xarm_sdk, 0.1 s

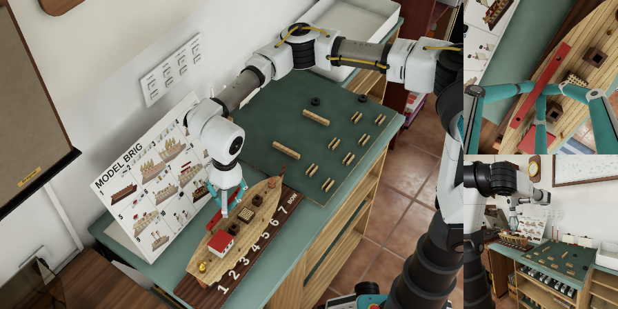R 564 -85 971, 4 -3 -100, -85 53 -5, 6, tips 0 -16 199, 4 4 198, -6 4 198. Base. Camera 458 686 2112, 7 -64 -76, -100 -4 -6
arm.set_servo_cartesian([563.8, -84.8, 970.5, -177.1, 0.0, -122.1])
arm.set_gripper_position(30)
arm.move_thumb(0.0, -15.5, 199.5)
arm.move_index(4.4, 4.0, 198.2)
arm.move_middle(-6.0, 3.8, 198.1)
base.move(0.0, 0.0, 0.0)

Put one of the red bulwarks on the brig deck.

arm.set_servo_cartesian([567.1, -72.3, 970.5, -176.9, 0.3, -122.6])
arm.set_gripper_position(0)
arm.move_thumb(0.0, 1.6, 193.5)
arm.move_index(-1.6, -9.9, 193.3)
arm.move_middle(-2.8, -7.0, 195.1)
base.move(0.0, -0.2, 0.0)
